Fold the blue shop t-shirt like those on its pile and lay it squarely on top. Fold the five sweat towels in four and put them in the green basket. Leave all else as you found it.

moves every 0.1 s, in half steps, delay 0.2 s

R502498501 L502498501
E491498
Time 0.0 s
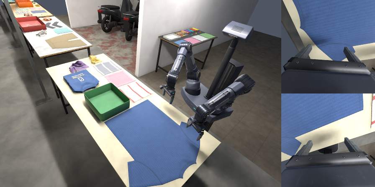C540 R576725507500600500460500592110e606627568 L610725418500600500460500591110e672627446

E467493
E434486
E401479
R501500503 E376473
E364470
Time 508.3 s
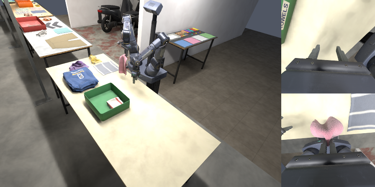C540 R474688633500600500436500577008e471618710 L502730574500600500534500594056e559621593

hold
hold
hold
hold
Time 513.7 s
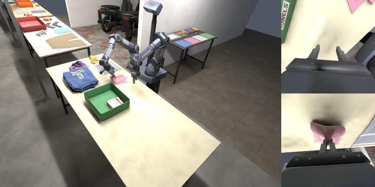C540 R444740607538587532436500576008e443652654 L502730574500600500534500594056e559621593

R477520481
R477518481500500500500
R476518483
R477516484
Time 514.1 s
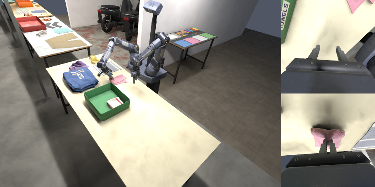C540 R440744604538587532436500577008e441659650 L502730574500600500534500594056e560621593

R483512486
R488508490
R492504494
hold
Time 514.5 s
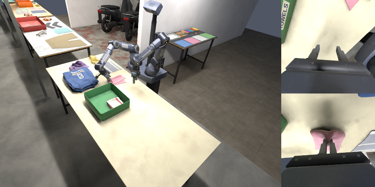C540 R434749599538587532436500577008e441666646 L502730574500600500534500594056e560621593

hold
hold
R500500503500500500512
hold
hold
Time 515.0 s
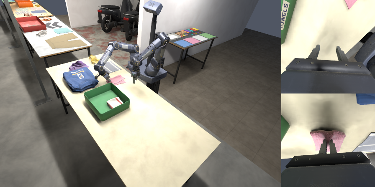C540 R433749598538587532436500577008e440668645 L502730574500600500534500594056e560621593

R502498501
hold
R502498501500500500497
hold
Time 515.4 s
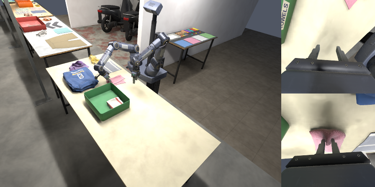C540 R433749598538587532436500577020e440668645 L502730574500600500534500594056e560621593

hold
R500498503498500499509
hold
R500498503500500500516
hold
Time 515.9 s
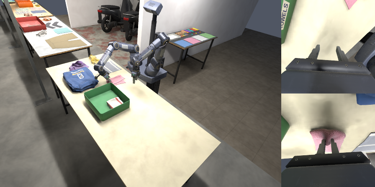C540 R433749598538587532436500577017e440668645 L502730574500600500534500594056e560621593

hold
hold
R502500501500500500512
hold
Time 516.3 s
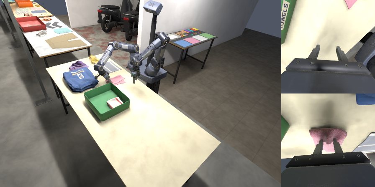C540 R433749598538587532436500577033e440668645 L502730574500600500534500594056e560621593

hold
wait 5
R499490502499500502500
R497478500496500505500 L500500500499502502500
R497462497494500508500 L498498499499506502500
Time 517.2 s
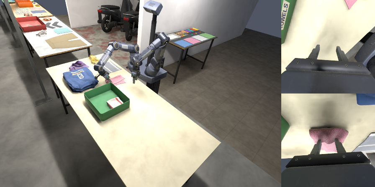C540 R433749598538587532436500577045e440668645 L502730574500600500534500594056e560621593

R497450497491502511500 L500498497500508500497
R497450500490508515500 L498498496500510500500
R499458502492516516500 L498500496500510500500
R501468506492524516500 L497498495500510500500
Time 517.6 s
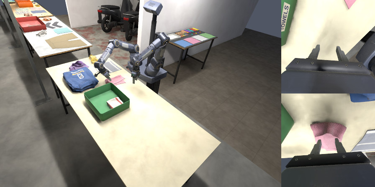C540 R432742597534590528436500577045e442661648 L502730573500600500538500593056e560621593

R502476510493528518500 L497498495500510500500
R506478515493530518500e514452537 L497498495500512500500
R509478518493530518497 L499500494500512500497
R508480522494530516500 L499498494500510500500
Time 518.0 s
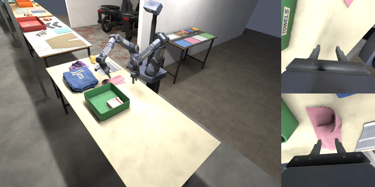C540 R432736598526595518449497586045e445650655 L501730572500600500545500590053e559621592

R511480522494528516500 L497498495499510502500
R512482523493528518500 L497500495499510502500
R514484524493530518500 L497500495500510500500
R514488524494530516500 L497498495498510499500
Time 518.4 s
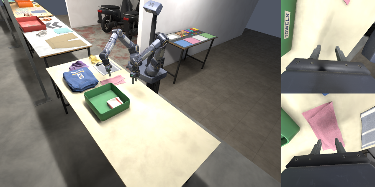C540 R434731602517598509470496595042e449640663 L501730570500600500552500586050e558622591

R515490523494530516500 L498498493498512499496
R516494521496530515500 L499498494500512500500
R519496518497530513500 L499498494500510500495
R520500516499532507500 L497498495500510500500
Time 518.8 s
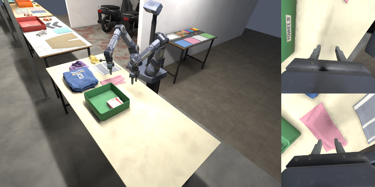C540 R436729607505600502492499600042e456631670 L500730569500600500558500581050e557622590

R523502519499534502497 L497498495500512500500
R526504519500534500500 L497500495500510500500
R529506518500534500500 L498500496500510500500
R529510518500534500500 L498498496500510500500
